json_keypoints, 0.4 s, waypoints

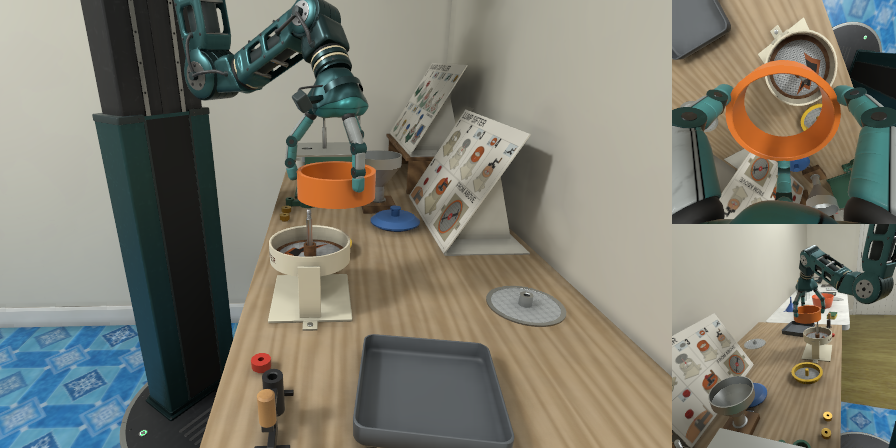R 424 -16 233, 0 -1 -100, -91 42 0, 123, tips 0 -71 154, 60 35 153, -61 35 153. Base. Camera 845 -573 412, -56 74 -36, 80 60 0
{"arm": {"points": [424.6, -15.0, 352.7, 489.4, -45.7, 232.7, 359.2, 14.4, 232.7], "thumb": [0.0, -70.9, 153.9], "index": [59.9, 34.6, 152.9], "middle": [-60.5, 34.9, 153.3]}, "base": [0.0, 0.0, 0.000]}

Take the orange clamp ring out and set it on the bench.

{"arm": {"points": [504.2, 86.7, 258.0, 567.3, 74.8, 138.0, 441.0, 98.3, 138.0], "thumb": [0.0, -50.9, 155.2], "index": [27.5, 16.5, 151.4], "middle": [-29.3, 17.0, 152.7]}, "base": [0.1, 0.0, 0.000]}
